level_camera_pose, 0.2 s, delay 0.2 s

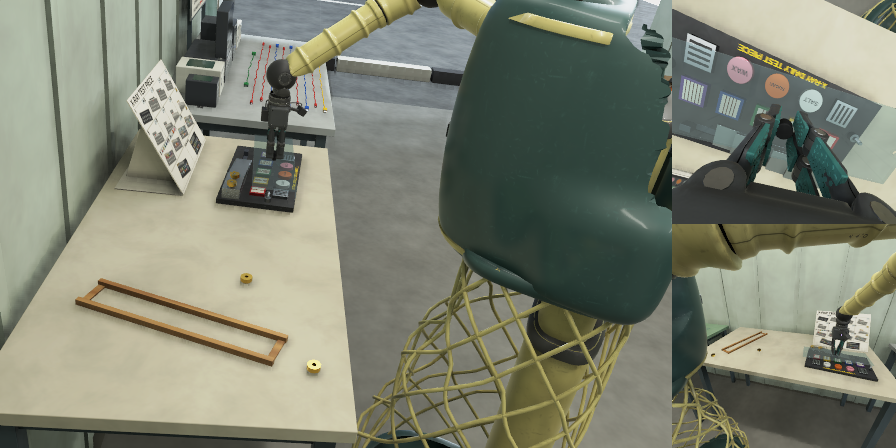R -88 723 1721, 0 100 -1, 10 -1 -100, 19. Base. Camera 835, 6 48 87, 99 -13 0
R478681680500600499510499400019 B500500500

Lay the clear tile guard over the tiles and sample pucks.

R478684687500600500499500400009
